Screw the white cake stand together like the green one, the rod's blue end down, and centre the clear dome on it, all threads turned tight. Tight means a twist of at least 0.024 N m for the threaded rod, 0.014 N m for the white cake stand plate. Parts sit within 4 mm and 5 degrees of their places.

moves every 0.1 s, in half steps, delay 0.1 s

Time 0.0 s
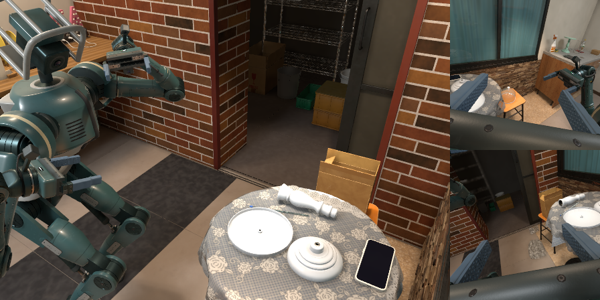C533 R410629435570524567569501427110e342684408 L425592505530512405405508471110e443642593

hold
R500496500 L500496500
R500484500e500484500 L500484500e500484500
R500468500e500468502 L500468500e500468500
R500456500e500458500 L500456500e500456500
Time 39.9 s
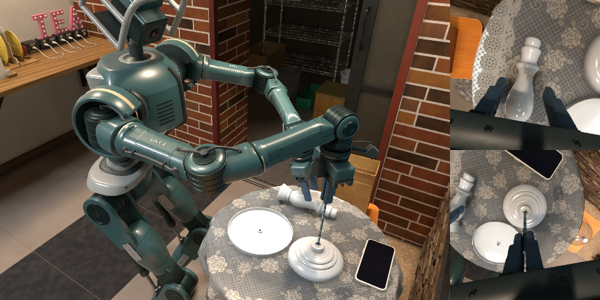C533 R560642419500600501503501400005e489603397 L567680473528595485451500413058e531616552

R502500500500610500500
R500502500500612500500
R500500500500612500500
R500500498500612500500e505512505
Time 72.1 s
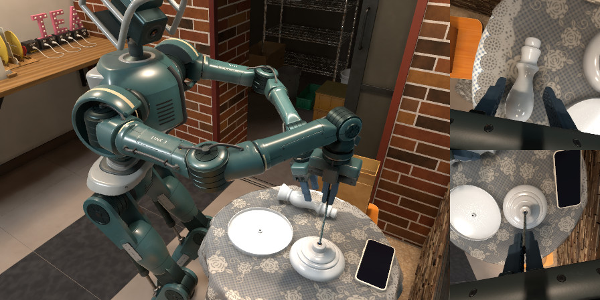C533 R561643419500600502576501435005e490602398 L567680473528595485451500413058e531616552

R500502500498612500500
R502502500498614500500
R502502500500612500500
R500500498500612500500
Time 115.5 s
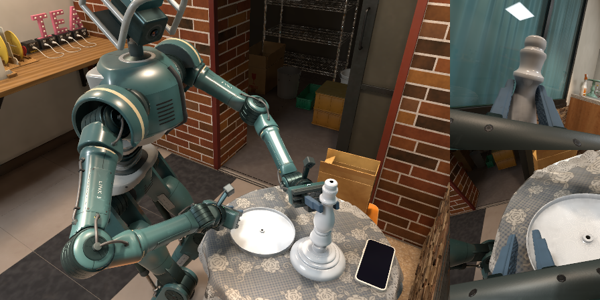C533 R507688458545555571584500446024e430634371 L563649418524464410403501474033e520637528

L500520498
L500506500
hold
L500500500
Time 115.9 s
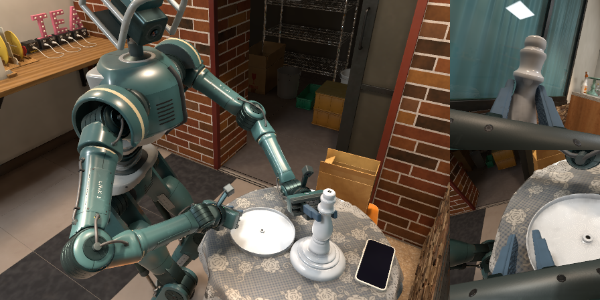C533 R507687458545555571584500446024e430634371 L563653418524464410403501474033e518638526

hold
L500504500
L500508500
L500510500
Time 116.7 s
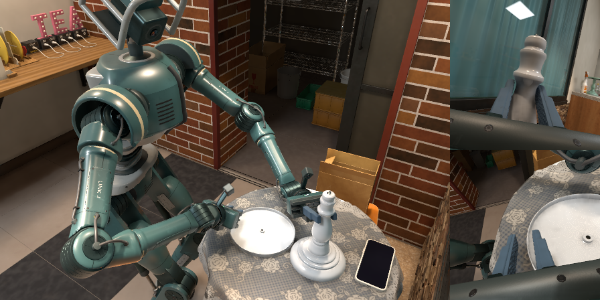C533 R507687458545555571584500446024e429634371 L563654418524464410403501474033e517639525

hold
hold
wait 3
R498502500
R498504500
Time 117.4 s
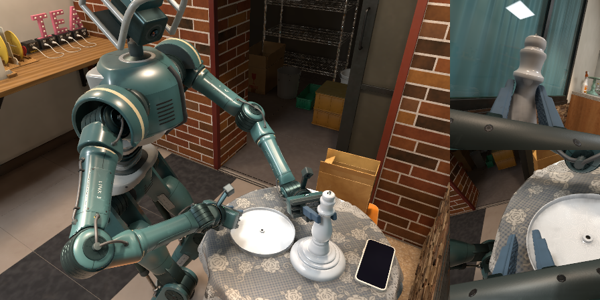C533 R506688458545555571584500446024e429634371 L563654418524464410403501474033e518639525

R496508499
R496510499
R498510498
R500510500
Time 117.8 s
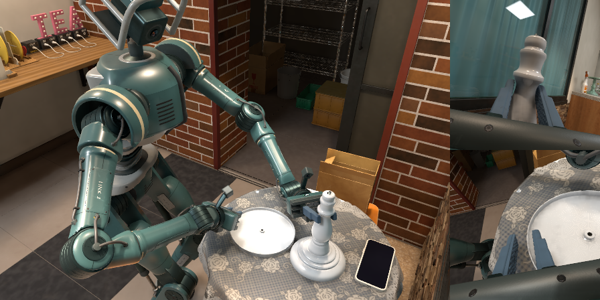C533 R506689458545555571584500446024e429635371 L563654418524464410403501474033e518639525

R500512500
R498512502
R498512502
R500512500
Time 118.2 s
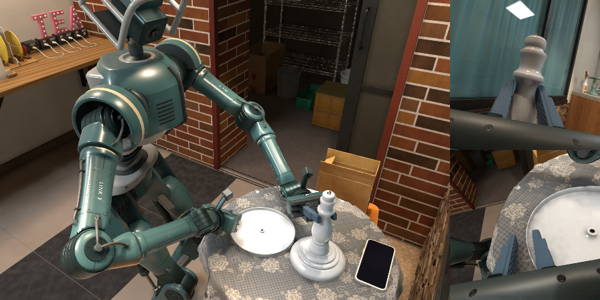C533 R506692458545555571584500446024e429636372 L563654418524464410403501474033e518639525

R500510500
R500506500
hold
hold
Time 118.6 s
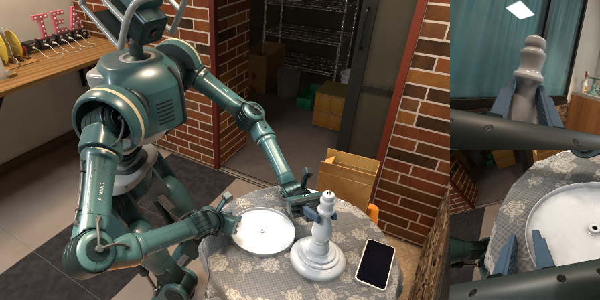C533 R506693458545555571584500446024e429636372 L563654418524464410403501474033e518639525

R500500500500500500476
hold
hold
hold
hold
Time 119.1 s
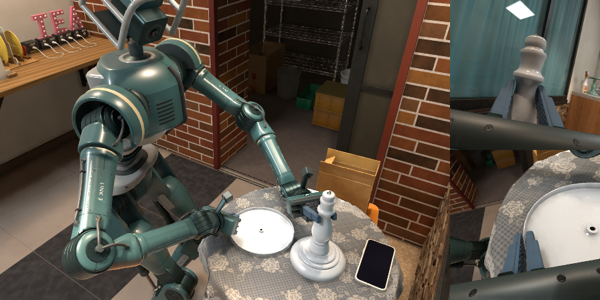C533 R506693458545555571584500446004e429636372 L563654418524464410403501474033e518639525

hold
hold
hold
R497492494503500504500
R494480489505500509500
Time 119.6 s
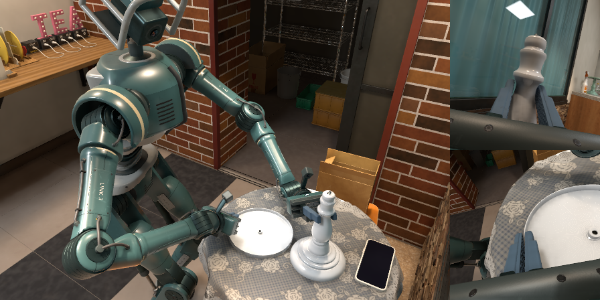C533 R505693457544555571584502446003e429636371 L563654418524464410403501474033e518639525

R491466483513500516500
R487454478515500520500
R484448476518500524500
R484448476518500524500
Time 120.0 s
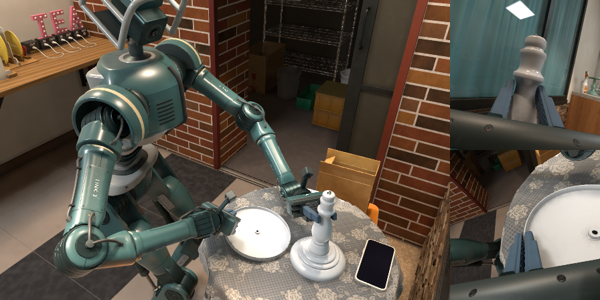C533 R503684453536553577583520447003e426630369 L563654418524464410403501474033e518639525

R486450476520500523500
R486452476520500523500
R488452475518500524500
R491454479518500524500
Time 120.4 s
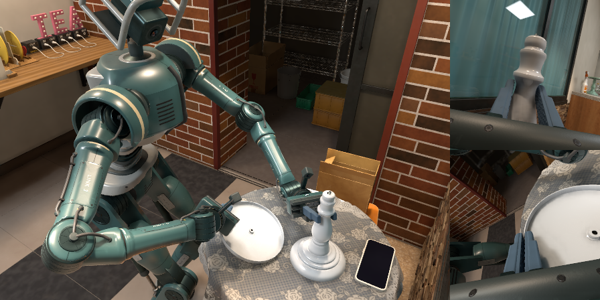C533 R500673448527547584577542452003e423624367 L563654418524464410403501474033e518639525

R498456484518500524500
R502458490518500524500
R505460491518500524500
R505462493518500524500
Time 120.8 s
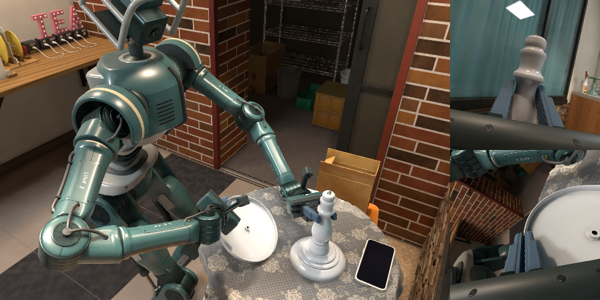C533 R500664445519539590567562459003e423622366 L563654418524464410403501474033e518639525

R507464495518500524500
R508468497517500522500
R506474497515500516500
R504484497510500511500
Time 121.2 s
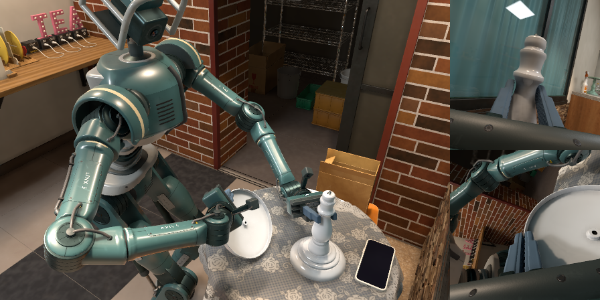C533 R501657444514530595556576468003e425623366 L563654418524464410403501474033e518639525

R502492498
hold
hold
R502500500500500500500
hold
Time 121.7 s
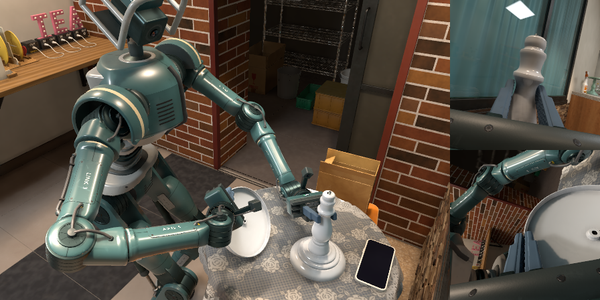C533 R501656444513528595554578470003e426623366 L563654418524464410403501474033e518639525

R500498500
R504492499502500502500
R510484499505500505500
R519474495510500513500
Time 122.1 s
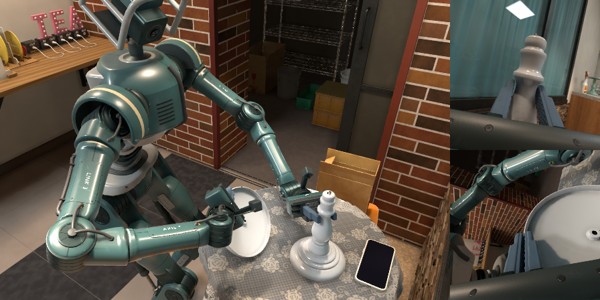C533 R502655444513527595553580471003e427624366 L563654418524464410403501474033e518639525

R531466493517500520500
R539462490522500523500
R539462490522500525500
R539464490522500527500
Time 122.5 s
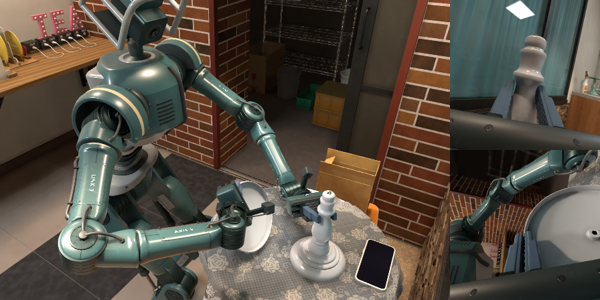C533 R509647442509515598540590482003e434627368 L563654418524464410403501474033e518639525

R541466490522502527500
R539468488522502527500
R536470486524500527500
R536470486524500527500e532506509
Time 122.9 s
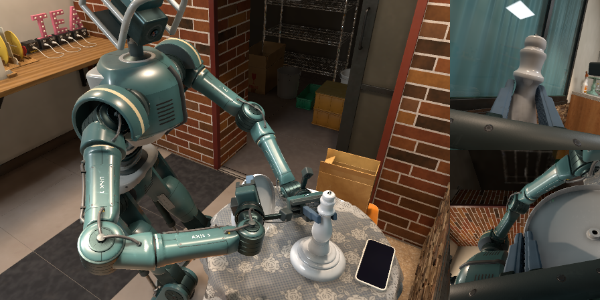C533 R517640439508500600520598499003e441631371 L563654418524464410403501474033e518639525

R536470486522502527500
R536472484523502529500
R534476483525500529500
R534476483524502527500
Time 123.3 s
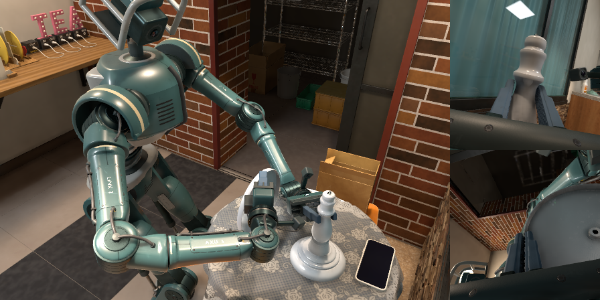C533 R525634436510484598499599516003e447632373 L563654418524464410403501474033e518639525

R532476483522502527500
R532478483522502527500
R532482483522502527500
R532484481522502527500
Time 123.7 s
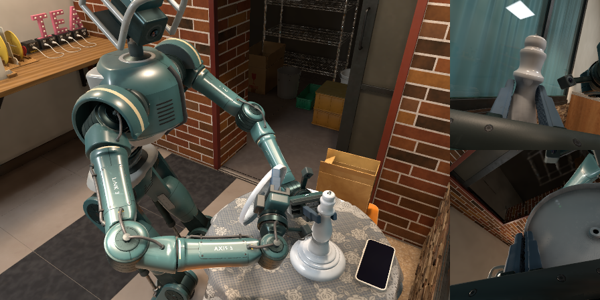C533 R532629432516469594480592533003e450634375 L563654418524464410403501474033e518639525

R531486479523500529500
R531486477523502529500
R531488477524502527500
R531490477524502527500
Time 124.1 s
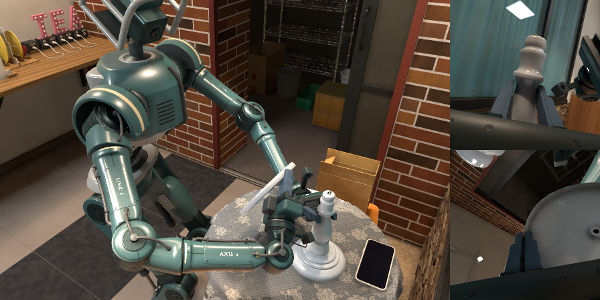C533 R539626427524458587462579548003e452636377 L563654418524464410403501474033e518639525

R533492477523502529500
R531494477522502527500
R533496475522502527500
R535498475522502527500
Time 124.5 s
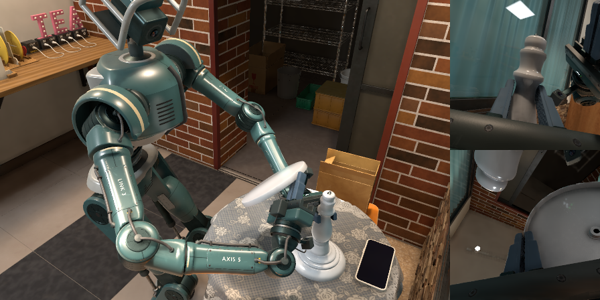C533 R545625422534449579449560561003e453637378 L563654418524464410403501474033e518639525

R534500473522504527500
R536502472525504529500
R538504472525504529500
R542504471522502527500
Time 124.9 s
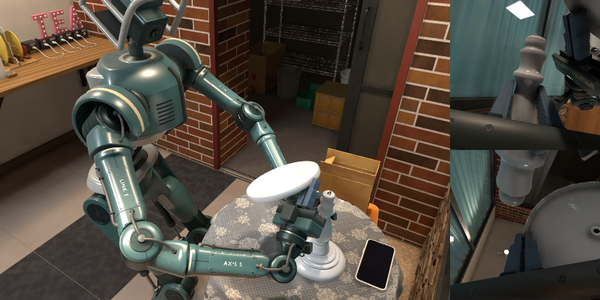C533 R553625416547445569440537571003e455639380 L563654418524464410403501474033e518639525

R546506471522502527500
R552508468522504527500
R558510469524506525500
R564510468522506525500
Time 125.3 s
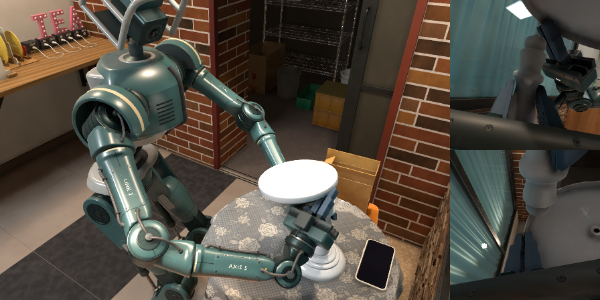C533 R563627409559444558437513576003e460639383 L563654418524464410403501474033e518639525

R567510472522504523500
R555506478517504518500
R540504486512502512500
R519502491
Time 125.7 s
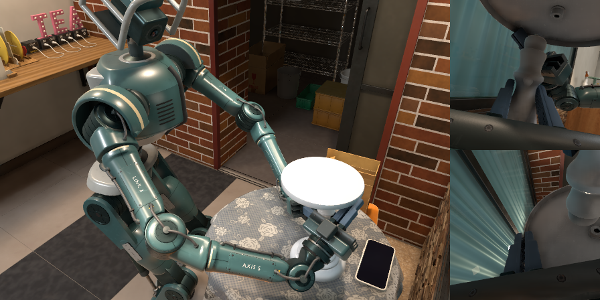C533 R576629403569446548439493579003e468639388 L563654418524464410403501474033e518639525

R506500497
hold
hold
R500498500500500502500
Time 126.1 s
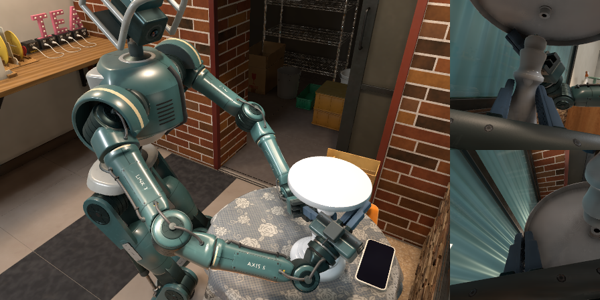C533 R578630402569446548439491579003e469638388 L563654418524464410403501474033e518639525

R500500500
R502504500
R504506497
R504506497500500500500
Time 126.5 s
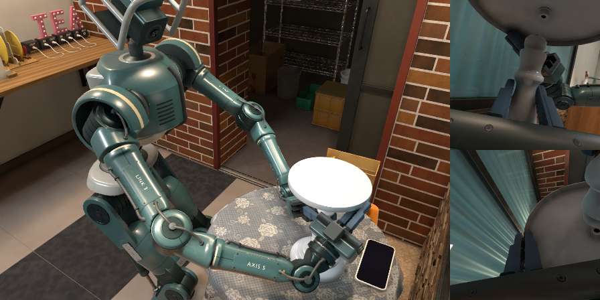C533 R578630402570447548439491579003e469638389 L563654418524464410403501474033e518639525

R502508498
R504510497500500500500
R504508497500500498500
R504506497
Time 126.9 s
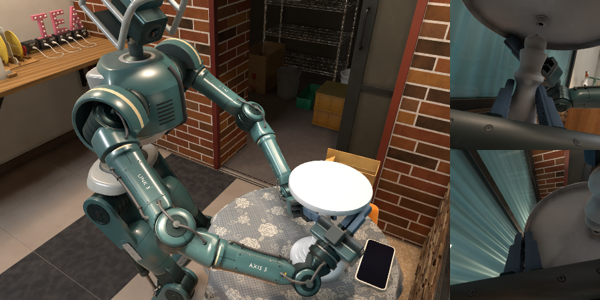C533 R578632402569446549439492579003e471639391 L563654418524464410403501474033e518639525

R504508497498500500500
R504508499
R502508500
R500508498
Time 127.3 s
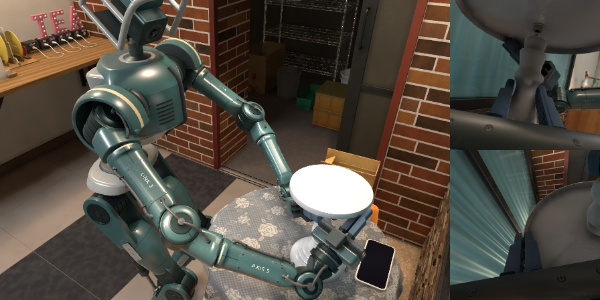C533 R579634401569447550439494579003e473639392 L563654418524464410403501474033e518639525

R500510498
R502510500
R500508502
R500498502
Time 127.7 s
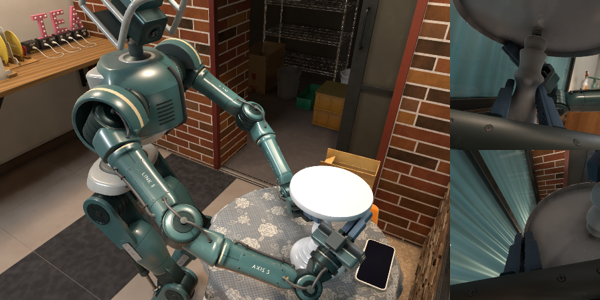C533 R579636401569447549439493579003e474639393 L563654418524464410403501474033e518639525

hold
hold
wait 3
R495500497500508500500
R491500491500516500500
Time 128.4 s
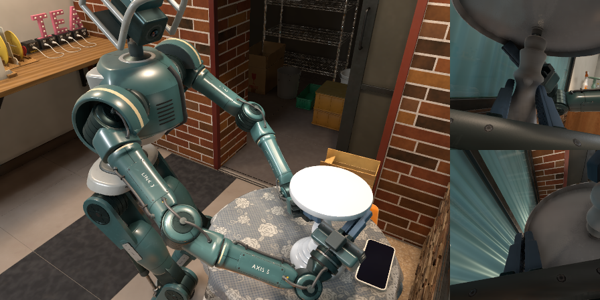C533 R579635401569447549439494579003e472639392 L563654418524464410403501474033e518639525

R484500488502524500500
R482500487502528500500
R480500485500530500500
R478500487500532500500
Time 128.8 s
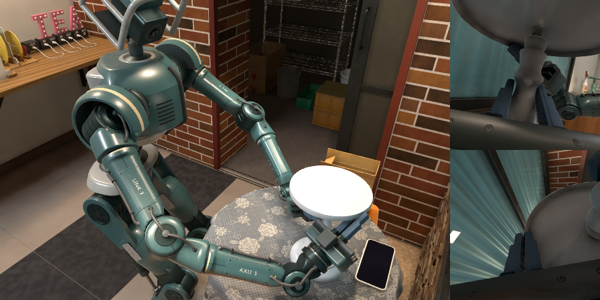C533 R576636398577447535455494589003e460645387 L563654418524464410403501474033e518639525

R476500487502532500500
R476498489502532500500
R474498492500532500500
R475498494500530498500
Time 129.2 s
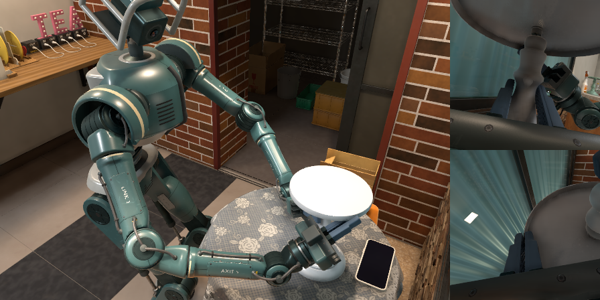C533 R570636395584447515478494597003e449654389 L563654418524464410403501474033e518639525

R481498495502524498500 L500500500
R487498496502518500500
R491496497
hold
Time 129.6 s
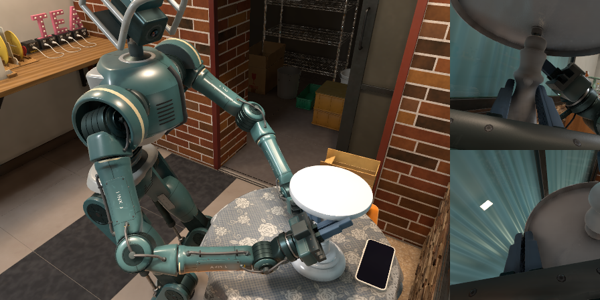C533 R566636394585447501495494600003e445660394 L563654418524464410403501474033e518639525

hold
hold
R500494500
R500492500
hold
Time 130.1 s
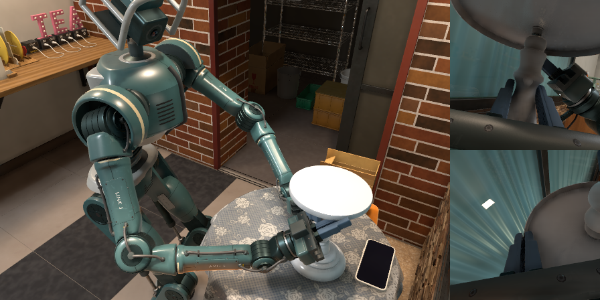C533 R566636394585447501495494600003e445660394 L563654418524463410403501474033e518639525

hold
hold
R500498500500502498517
R500500500
R500502500502500500500
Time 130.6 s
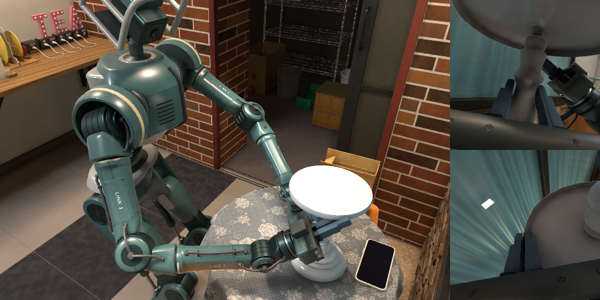C533 R566635394585447501496495600010e445660394 L563654418524463410403501474033e518639525

R500504500
R490510500
R475516498
R460524488499500504500
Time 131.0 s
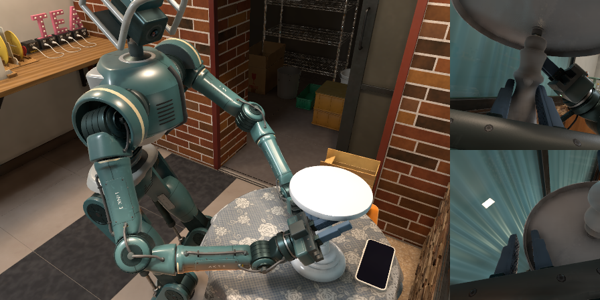C533 R565637394585447501495494600020e442660394 L563654418524464410403501474033e518639525

R452522475497500509500e443490472
R458502460494500517500e441474458
R471480454494500525500e446462451
R483466466493498531500
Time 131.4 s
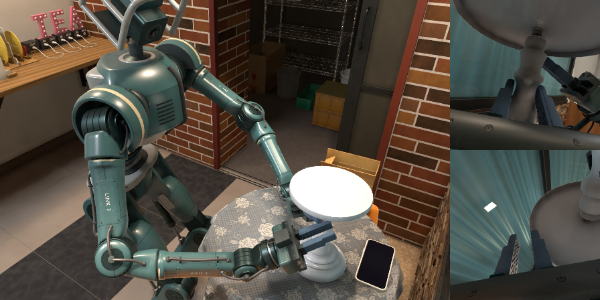C533 R555638388589455502496496600020e430656386 L563654418524464410403501474033e518639525

R493460483491496534500
R500458500489492532500
R506460511491490532480
R509464521491488532500
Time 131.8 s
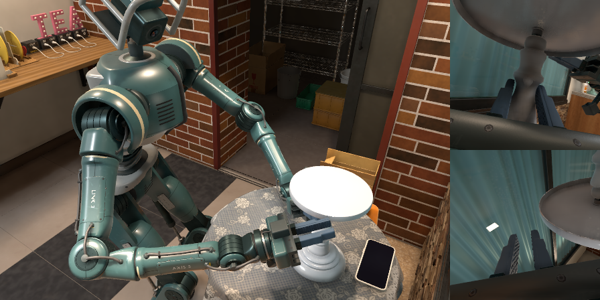C533 R554630385597478508492502600019e426646378 L563654418524464410403501474033e518639525

R510468527490488530500
R510474529490488530500
R511476533490486530500
R511480533488484530500e528436474
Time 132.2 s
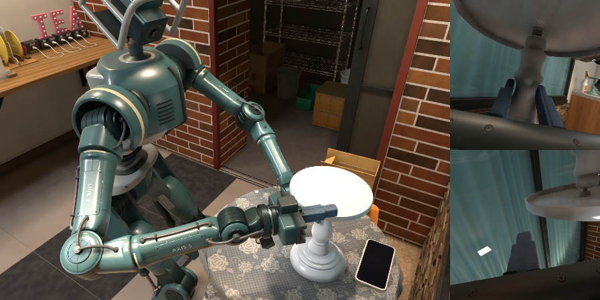C533 R557623391598502518482505598000e430632370 L563654418524464410403501474033e518639525

R509484533488484530500e534454485
R509488535488484530500
R509490535488484530500
R507496533488482530500
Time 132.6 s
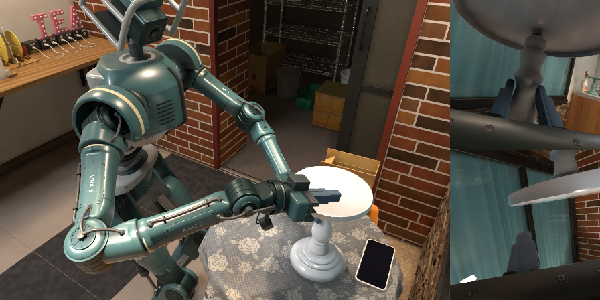C533 R559619398592526528469507595000e439625368 L563654418524464410403501474033e518639525

R504500530488482528500
R504504526488482528500
R504508524488482528500
R503512522488482528500
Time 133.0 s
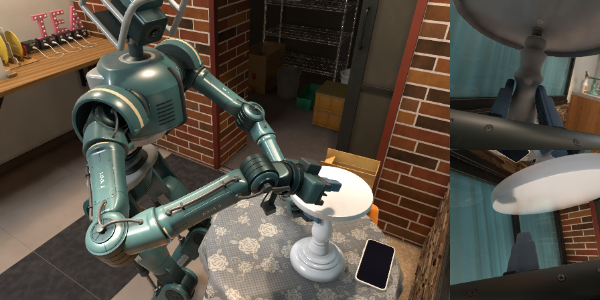C533 R560619405580547537455507589000e450621370 L563654418524464410403501474033e518639525

R501516518486482528500
R498520514486482528500
R496524513486482526500
R493526509486482526500
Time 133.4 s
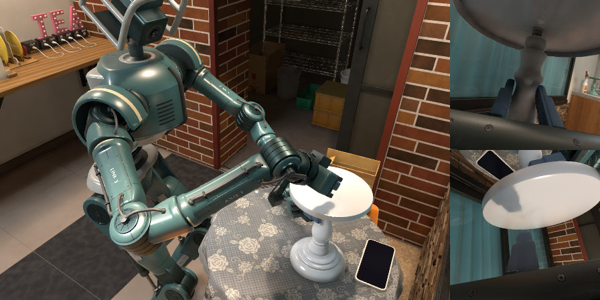C533 R560623409562566542442504581000e460618373 L563654418524464410403501474033e518639525

R495526505487484522500
R496520503492490515500
R496516503496494511500
hold
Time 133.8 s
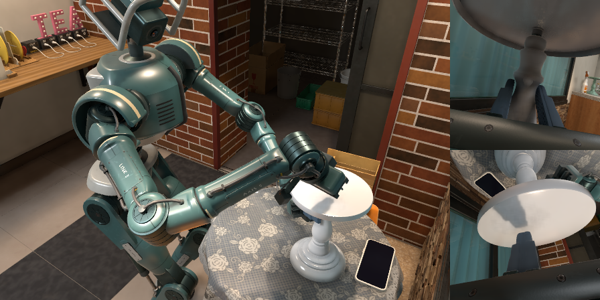C533 R559628410548577542433500575000e465616376 L563654418524464410403501474033e518639525

R500502500
hold
hold
R500502500
R500508502
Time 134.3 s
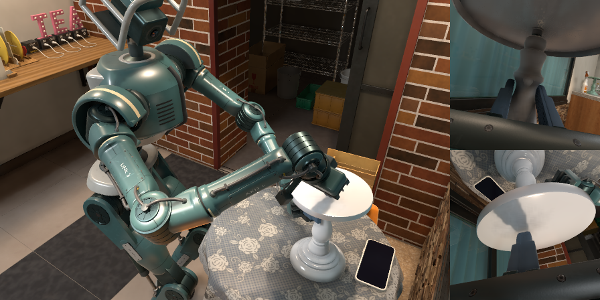C533 R559629410546578542433500574000e466616376 L563654418524464410403501474033e518639525

R490508512
R469504533
R465498552
R481500563
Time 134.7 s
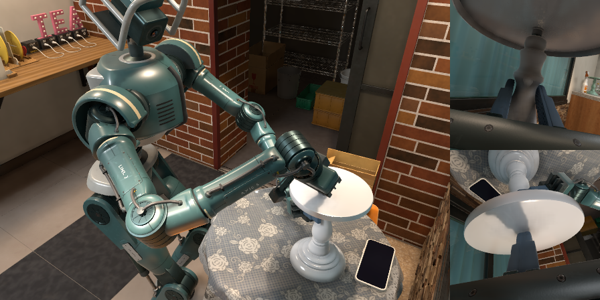C533 R554630416547578542433500574000e463617375 L563654418524464410403501474033e518639525

R509502563
R533500558
R550498539
R563500517
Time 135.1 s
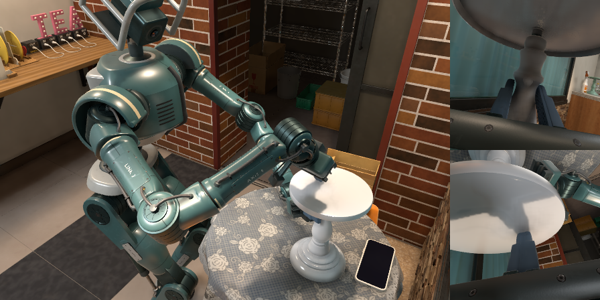C533 R560630428546578542433500574000e471618380 L563654418524464410403501474033e518639525

R563502491
R558502467
R539500448
R517500437
